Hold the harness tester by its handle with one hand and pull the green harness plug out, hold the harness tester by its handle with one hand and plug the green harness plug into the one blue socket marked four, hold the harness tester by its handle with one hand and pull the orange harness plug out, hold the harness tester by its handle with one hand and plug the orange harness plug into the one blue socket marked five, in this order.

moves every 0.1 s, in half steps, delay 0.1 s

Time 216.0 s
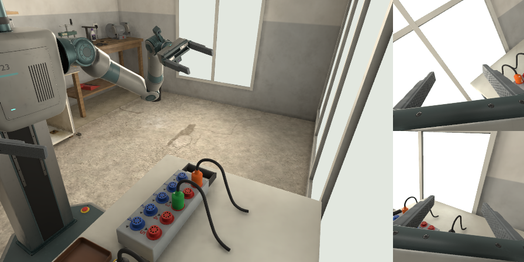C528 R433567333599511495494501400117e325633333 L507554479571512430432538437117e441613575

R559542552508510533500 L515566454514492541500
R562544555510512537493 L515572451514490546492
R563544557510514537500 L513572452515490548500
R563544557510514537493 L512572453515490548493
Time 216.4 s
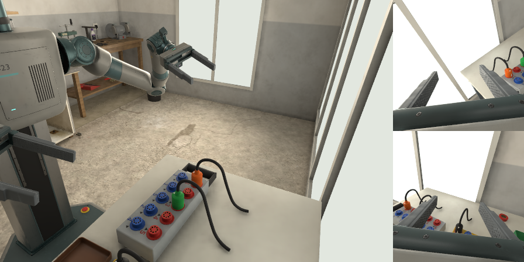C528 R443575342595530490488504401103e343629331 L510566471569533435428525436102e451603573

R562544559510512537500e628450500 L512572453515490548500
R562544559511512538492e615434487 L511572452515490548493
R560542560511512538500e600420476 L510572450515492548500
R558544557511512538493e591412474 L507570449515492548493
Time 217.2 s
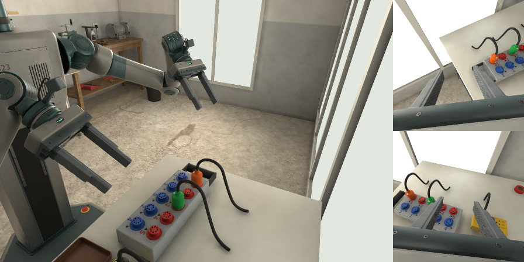C528 R463588359575564483472507404074e373609327 L514588457548572450428499431073e469597553

R558542560513510537500e584410510 L504566449514490546500e542458447
R558540560513510537493e582412517 L505566451514490546493e538456450
R556540561512512535500e579412524 L505564451514490546500e536460446
R558540560512512535493e579412531 L505564451514490546493e533468439
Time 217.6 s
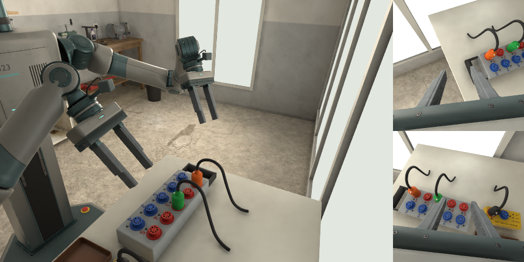C528 R474596370557581483464506407060e390591330 L515600447527587459435485426059e478591541

R556540561512512535500e576412538 L505564451514490546500e530478427
R555542559512512535494e572414543 L503564452514490546494e528478428
R553546556512512535500e569418548 L502568450513490547500e525484423
R550552553512512535500e565426553 L501570451514490546500e521488420
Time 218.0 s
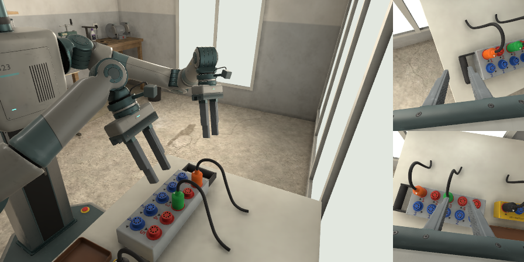C528 R483604380538591484456503410047e403577336 L517611439505594467444475421046e482587530

R541556540510510529500e549440544 L496572459513492540500e516490431
R527554523507506522500e530464530 L493568468510494532500e510496447
R513542508505504511500 L492550481506496520500
R501524502 L492530491
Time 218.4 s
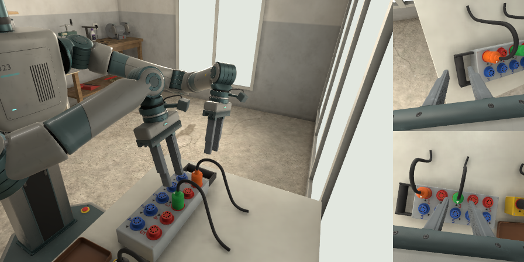C528 R489612384524596486452499412047e409570342 L517622434487595472452470417046e484586523

hold
hold
hold
hold
hold
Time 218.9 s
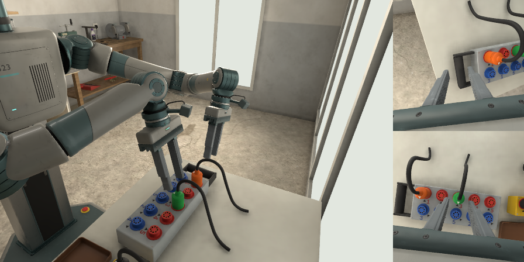C528 R489614385523597487451500413047e409570342 L516624433485595473454469417046e484586521

hold
R496496498 L496494498
L494494499
R494496499
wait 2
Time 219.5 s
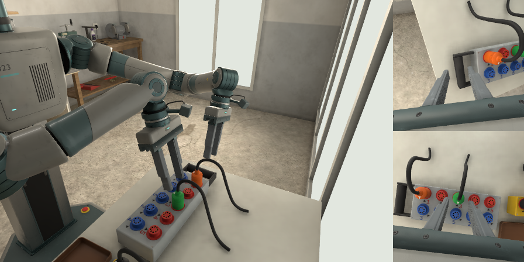C528 R489614384523597487451500413047e409570342 L516624433485595473454469417046e484586521

R497498499
hold
R499500498 L497500499
R499508498 L495510496
R501518497 L493522493
R502534496501500502500 L489538488
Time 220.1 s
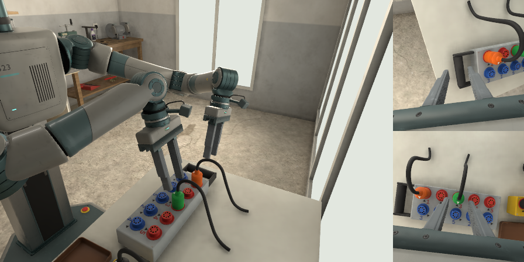C528 R489614384523596487451500413047e409570342 L516624433485595473454469417046e484586521

R505544494 L487550485
R507550493 L488558482
R507550493 L488560482498500501500
R508548494 L489556483
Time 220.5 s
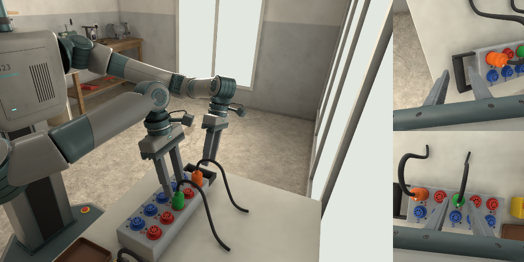C528 R490621384522597488451500413047e408574343 L514633431485595473454469417046e483591520

R505542494 L490550485
R505532497 L490538490
R502522496 L492528491
R501512497
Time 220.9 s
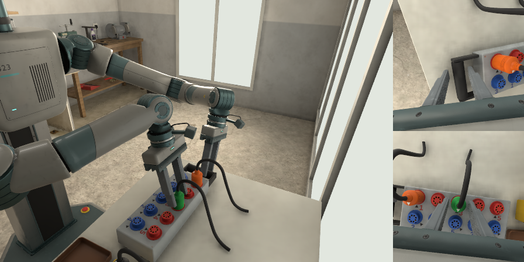C528 R492628383522597488451500413047e408577343 L513641429484595473454468417046e481595519

hold
hold
R497498499500500500460 L497498499502500499460
R497498499500500500460 L497498499502500499460
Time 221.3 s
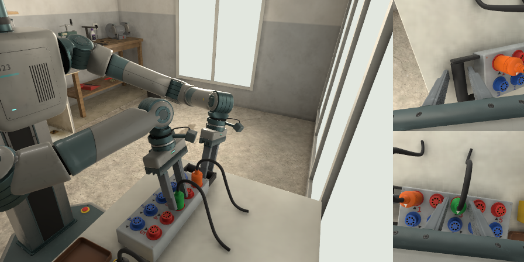C528 R492630383522597488451500413047e408578343 L513643428485595473454468417045e481595519

R497498499500500500460 L497498499500500500469
R497498499500500500490
R497498499500500500490
R497498499500500500490
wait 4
R497492499507500496500
R497488499512500492500
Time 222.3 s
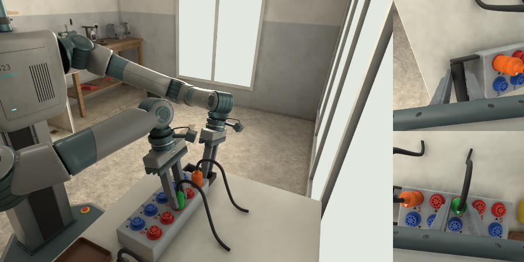C528 R492630383522597488451500413034e408578343 L513642428485595473454469417029e481595519

R497488499500500500500
R497486499487500506500
R497486499495498503500
R497486499507500496500
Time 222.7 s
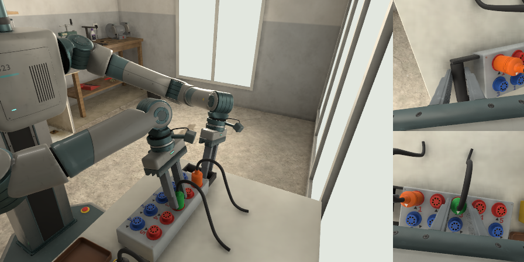C528 R492629383521597487451499413034e409577344 L513643428484595472454468417029e481595519

R496488498503500498500
R494488499491500504500
R497486499496500501500
R498486501507500493500
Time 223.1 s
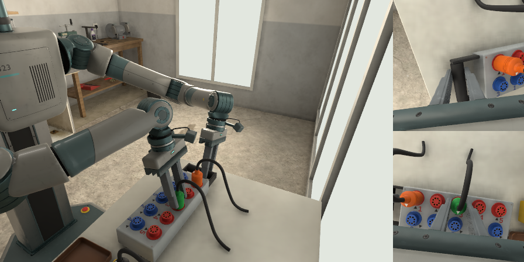C528 R492629383521597487452499413034e409577344 L513642428485595472454468417029e481595519

R496488501504500495500
R493488497491500504500
R494486499495500503500
R497486499508500494500
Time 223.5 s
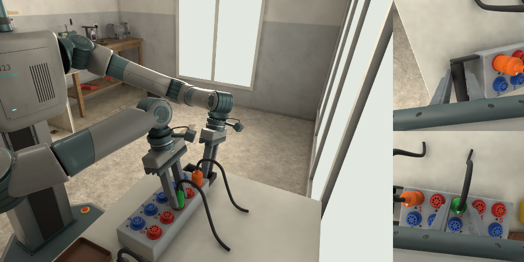C528 R492629383522597487452499413034e409576344 L513642428485595472454468417029e481595520

R497488499505500497500
R496488498492500503500
R496486498494500502500
R496486501508500494500
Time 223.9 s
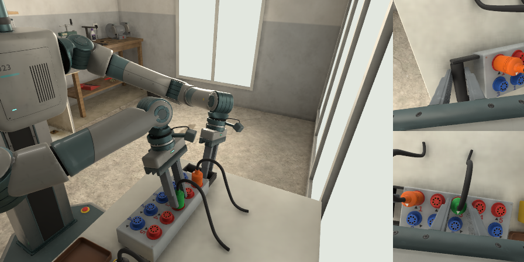C528 R492628382521597487452499413034e409576344 L513643428485595472454468417029e481595520

R496488501510500493500
R493488497502500499500
hold
hold
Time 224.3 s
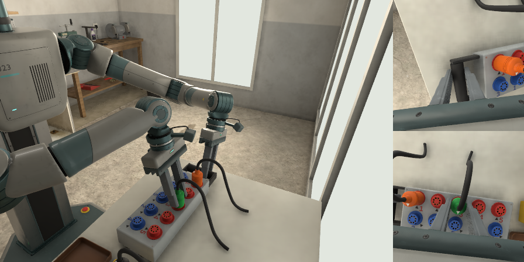C528 R492628383523597490451503413034e407577342 L513642428485595472454468417029e481595519

R496494501
hold
hold
hold
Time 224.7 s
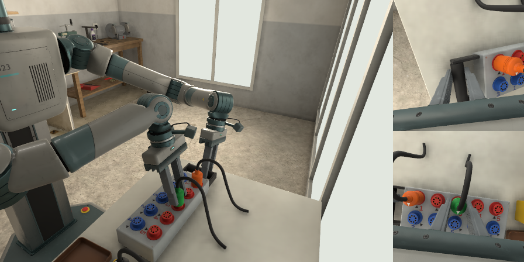C528 R492627382522597488451501413034e408576343 L513642428485595472454468417029e481595519

hold
hold
R497500502
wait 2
R496488501
R494476499498498501500
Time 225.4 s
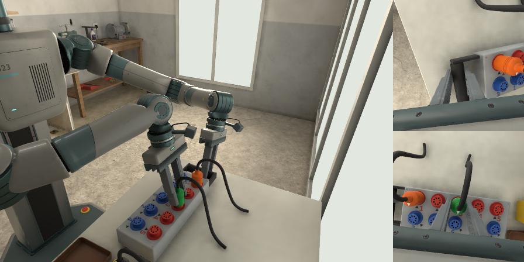C528 R492627383523597488451500413034e408576343 L513642428485595472454468417029e481595519

R480470489498486501500
R467470479498472501500
R454480471500462500500
R448488466500456500500
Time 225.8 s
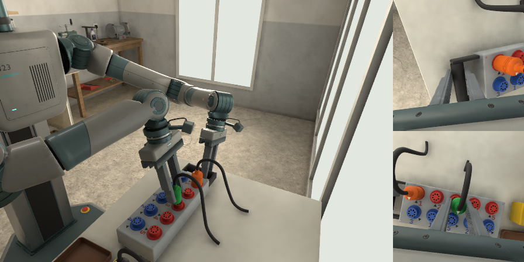C528 R489623381523597489459499409034e407574341 L513642428485595472454468417029e481595519

R445494465501454502500
R445496465501452502500
R446496467501454502500
R446498467500454500500
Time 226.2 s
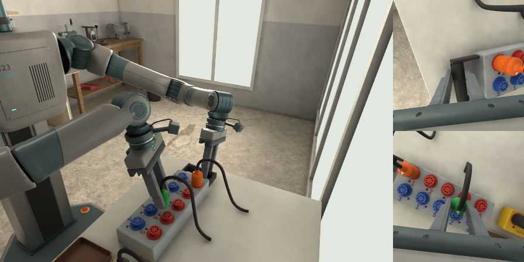C528 R480622375525597496487499401034e396574328 L513642428485595472454468417029e481595519

R444498468500454500500
R443498466500452500500
R443500466501452502500
R447502468501456502500
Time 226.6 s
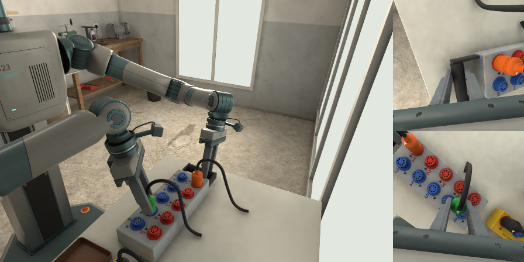C528 R472622369525597503513499401034e386574320 L513642428485595472454468417029e481595519

R460510477501468502500
R475514488500480500500
R489512495
R494506499
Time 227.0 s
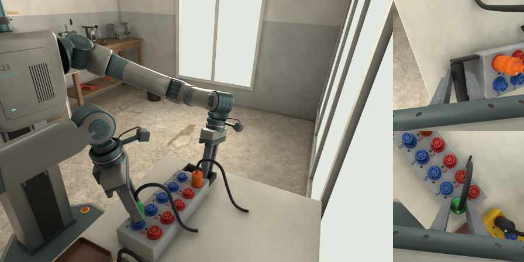C528 R467624366524597507527500404034e381576316 L513642428485595472454468417029e481595519

hold
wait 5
R499496498
hold
hold
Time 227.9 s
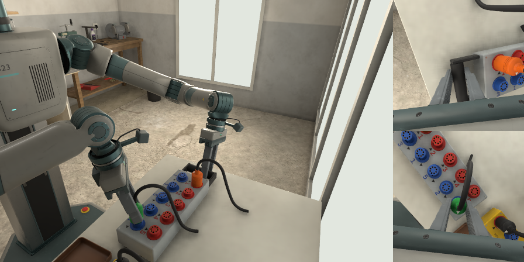C528 R467625366524597506527500404034e380576316 L513642428485595472454468417029e481595519

hold
R498504501502500499500
R498510501
R498520501
R498522501
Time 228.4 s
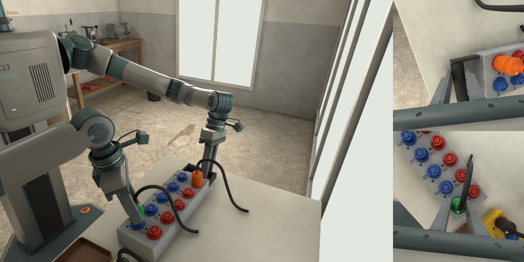C528 R467626366524597507527500404034e380577316 L513642428485595472454468417029e481595519

R498518501
hold
hold
hold
R497518499
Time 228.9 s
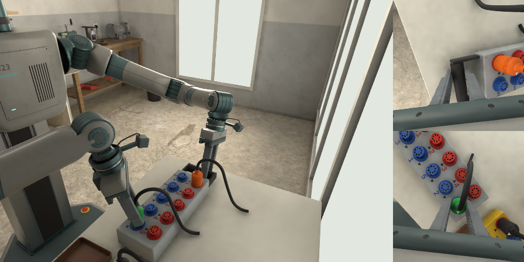C528 R467627366525597507527500404034e380577316 L513642428485595472454468417029e481595519

R497526499
R497536499
R497538499
R497538499
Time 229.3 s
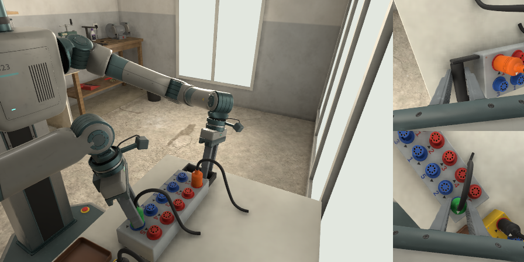C528 R467629366525596507527500404034e379578316 L513642428485595472454468417029e481595519

R497532499
R497512499
R497496499
R497492499
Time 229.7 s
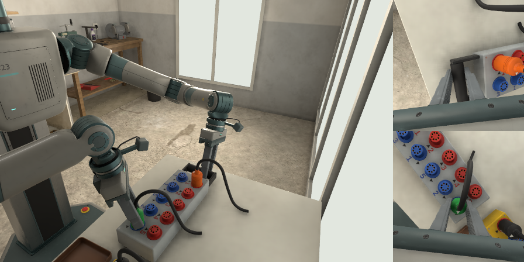C528 R467630366525597507527500404034e379579316 L513642428485595472454468417029e481595519

hold
R498492501
hold
hold
R497498499
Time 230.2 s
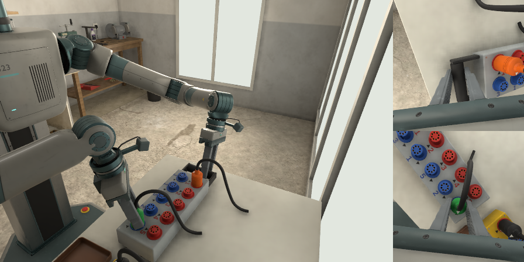C528 R467629366524597507527500404034e379579316 L513642428484595472454468417029e481595519

hold
R497498499
hold
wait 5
R497498499500500500513
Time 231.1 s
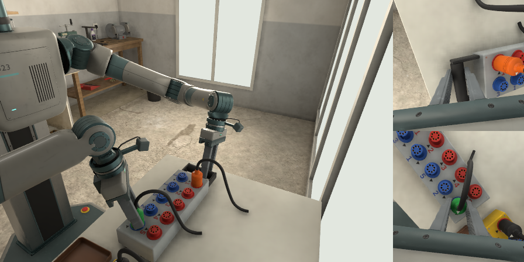C528 R467630366525597507527500404034e379579316 L513642428485595472454468417029e481595519

hold
hold
hold
R496488501
R493468500
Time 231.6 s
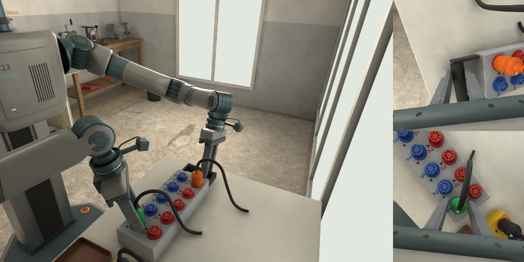C528 R467629366524597507527500404047e379579316 L513642428485595472454468417029e481595519

R489442498
R484422498
R482408495
R481400496
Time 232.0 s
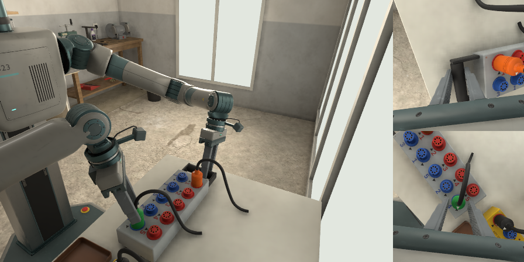C528 R465619365525597507527500404047e379573315 L513642428485595472454468417029e481595519

R487398502
R498400516500496500500
R522420536500490500500
R552448562500484500500
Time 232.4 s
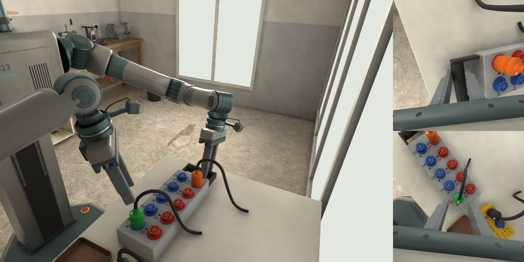C528 R464605366525597507528500404047e380566314 L513642428485595472454468417029e481595519

R575476582500478500500
R590490594500476500500
R592498597500474500500
R592498597500476500500
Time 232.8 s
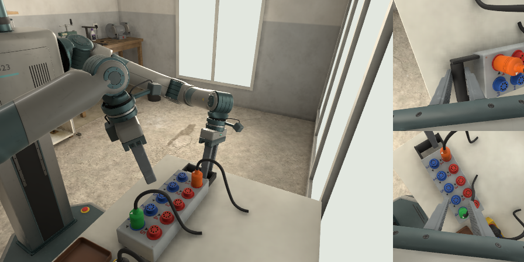C528 R476601379523597510539500408047e392562323 L513642428485595472454468417029e481595519

R592500597499476498500
R594498596501476497500
R589506592501476497500
R581522583501478497500
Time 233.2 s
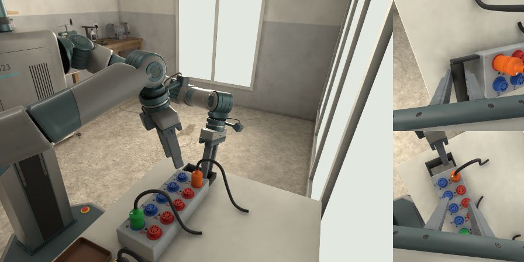C528 R492601396521597514553501415047e410559342 L513642428485595472454468417029e481595519

R563544564499484498500
R544562543
R525570522
R512564511
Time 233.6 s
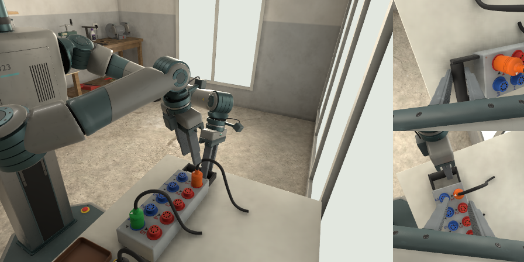C528 R501609405520597515559501419047e416562352 L513642428485595472454468417029e481595519

R505546504501500497500
R501526502
hold
hold
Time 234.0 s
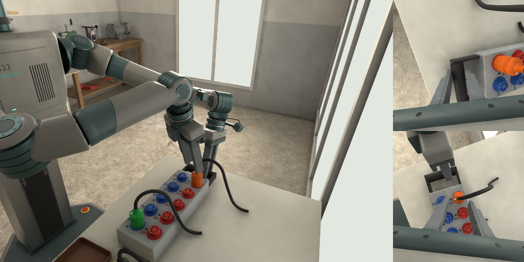C528 R502615406520597515559500419047e416565352 L513642428485595472454468417029e481595519

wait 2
R501508502
R504522502
R508538504
R509550506
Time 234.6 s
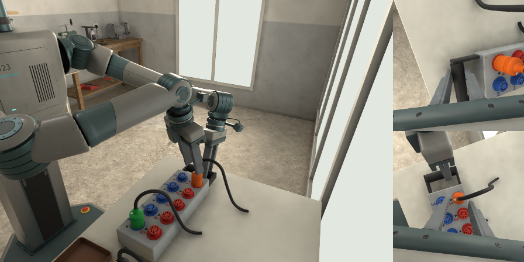C528 R503617406521597515559500419047e416567353 L513642428485595472454468417029e481595519

R510556508
R508554509
R507544507
R503532505
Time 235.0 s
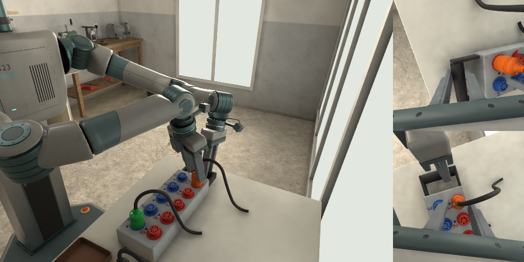C528 R505626407520597515559500419047e417571356 L513642428485595472454468417029e481595519

R501518502
hold
hold
R497498499501500497460
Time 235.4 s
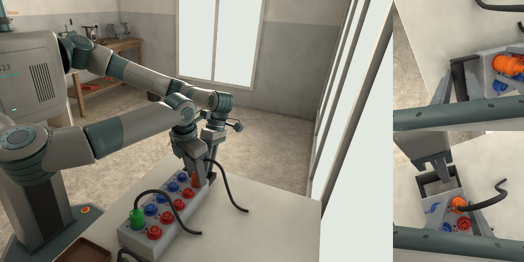C528 R505630408521597515559500419047e417573356 L513642428485595472454468417029e481595519

R497498499502500499460
R497498499500500500460
R497498499500500500490
R497498499500500500490
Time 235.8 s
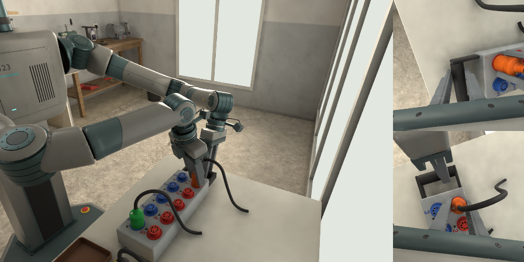C528 R505630408521597515559500419034e417573356 L513642428485595472454468417029e481595519

R497498499500500500490
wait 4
R497492499508500504500
R497486499510500508500
R497486499499500498500
R496484501486500490500
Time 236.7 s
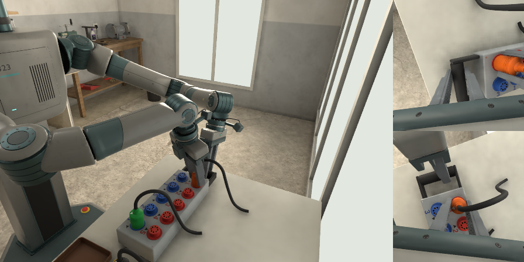C528 R505630408519597518559503419034e417573356 L513642428484595472454468417029e481595519

R496484501494498495500
R497484499508498504500
R497486499507498503500
R497486499493500493500 L497500499
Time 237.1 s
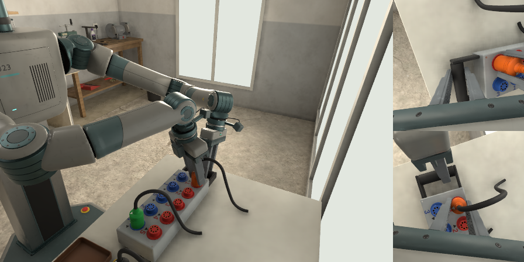C528 R505629408519597517559503419034e417572356 L513642428485595473454469417029e481595519

R496486501497500495500
R496484501508500504500
R497486499506500501500
R497486499493500493500
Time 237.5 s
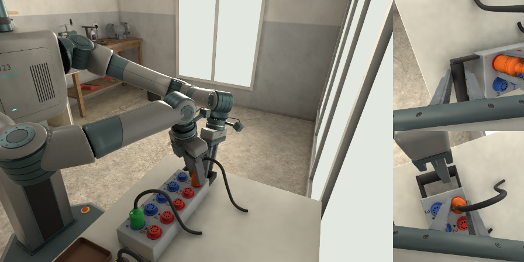C528 R505629408520597517559502419034e417572356 L513642428485595472454469417029e481595519

R496486501495500496500
R494484499508500504500
R496486498505500504500
R494488499493500493500
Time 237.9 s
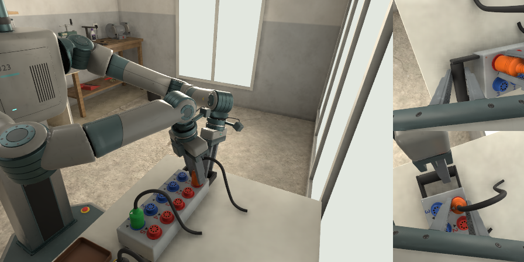C528 R505628408520597517559503419034e417571356 L513642428485595472454468417029e481595519

R494492499489500491500
R494498499499500498500
hold
hold
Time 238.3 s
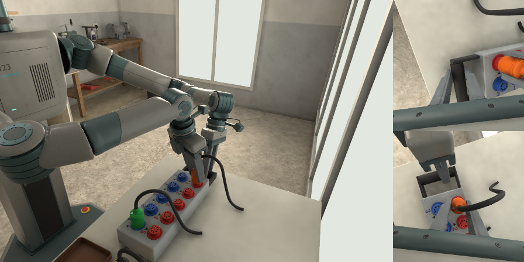C528 R505627408522596514559499419034e417570355 L513642428484595472454468417029e481595519

R497498499
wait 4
R496496498
hold
hold
R496484498
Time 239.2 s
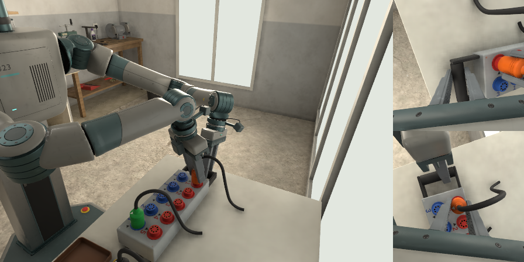C528 R505627408521596515559500419034e417570355 L513642428484595472454468417029e481595519

R492474496500498500500
R479468487500486500500
R465472478501472502500
R453482469501460502500
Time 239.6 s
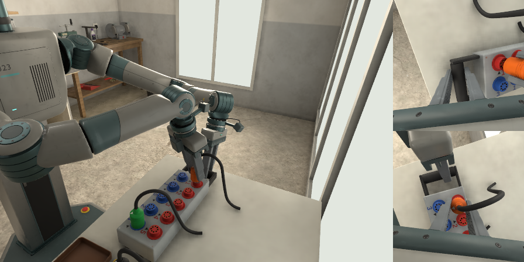C528 R503623406520597516563500423034e416569353 L513642428484595472454468417029e481595519

R446490467501456502500
R445496465500454500500
R443496466500454500500
R443496466500454500500
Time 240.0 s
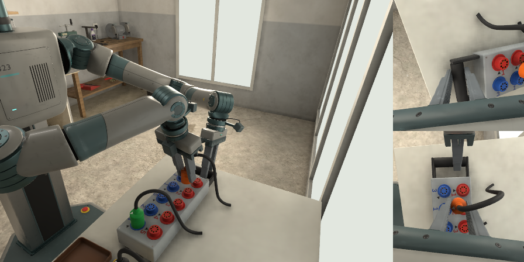C528 R495622401516597521581500441034e411569345 L513642428484595472454468417029e481595519

R443496466501454502500
R444498463501454502500
R444498463500452500500
R444500463500452500500
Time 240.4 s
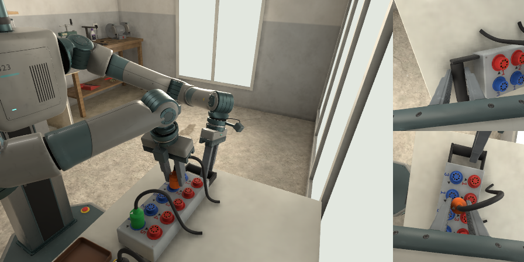C528 R488622396510597524592500460034e407570340 L513642428484595472454468417029e481595519

R445502465500456500500
R459508475501468502500
R474514484500480500500
R487512495
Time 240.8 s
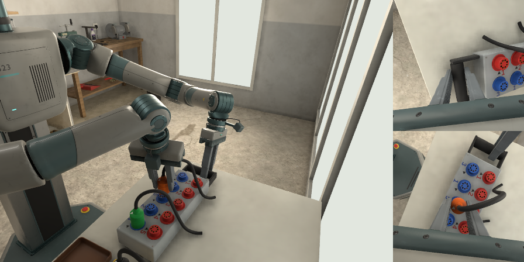C528 R480623391505597526598500482034e403570334 L513642428484595472454468417029e481595519

hold
R496500498500500500500
hold
R497498499
